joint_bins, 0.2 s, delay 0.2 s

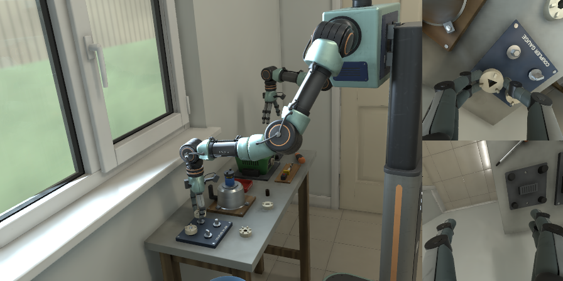R joints 38 15 59 12 -97 -98, 598 -367 164, 0 0 -100, 0 100 0, 126, tips 0 -75 146, 12 74 147, -12 74 147. L joints 13 30 69 29 -84 -51, 469 468 61, 0 0 -100, -76 65 0, 32, tips 0 24 144, 12 -25 146, -12 -25 146. Torso joints 870. Base. Camera -322 1400 745, 57 -75 -33, -81 -57 -10

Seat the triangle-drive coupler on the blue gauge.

128 128 128 128 128 128 255 128 128 128 128 128 128 128 128 128 128 127 125 127 131 127 36 128 128 128 128 128 128 128 128 128 128 128 128 128
